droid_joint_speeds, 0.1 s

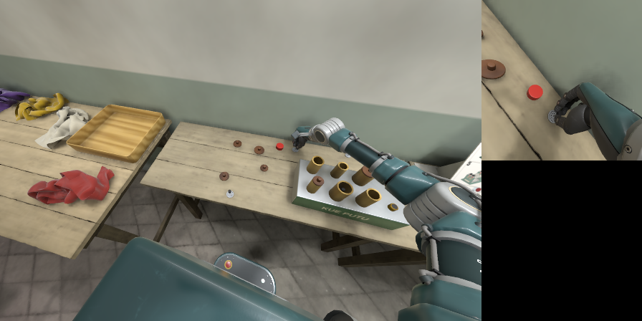R joints 70 29 -87 73 60 -43 25, 671 -46 39, 0 1 -100, 89 46 0, 4, tips 15 37 124, 24 55 125, 6 56 125, -10 40 65, -21 39 59. Torso joints 709. Base. Camera 122 23 619, 53 21 -82, 36 -93 0

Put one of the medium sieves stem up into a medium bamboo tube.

[0.35, 0.26, -0.11, 0.55, 0.07, -0.39, 0.34, 0.99, 0.000, 0.000, 0.000, 0.000, 0.000, 0.000, 0.000, 0.000, 0.000, 0.000, 0.000, -0.013, 0.000, 0.000, 0.000, -0.004, 0.000, 0.000, 0.00]
